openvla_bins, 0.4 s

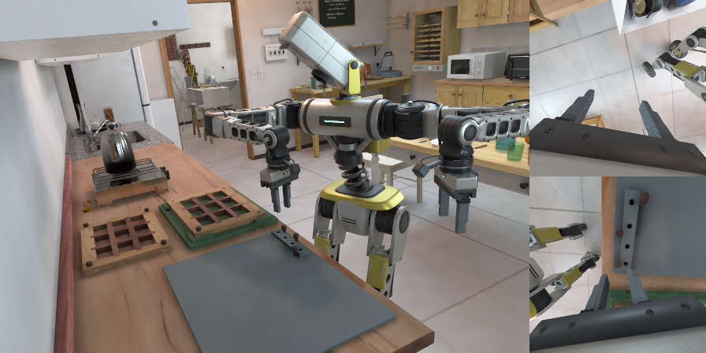R 52 87 1127, 10 94 32, -73 28 -63, 32. L 432 98 877, 10 94 32, 4 -32 95, 80. Base. Camera 544, -10 -94 -32

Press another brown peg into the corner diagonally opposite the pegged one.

131 160 139 128 128 128 74 128 128 128 128 128 128 185 128 128 128
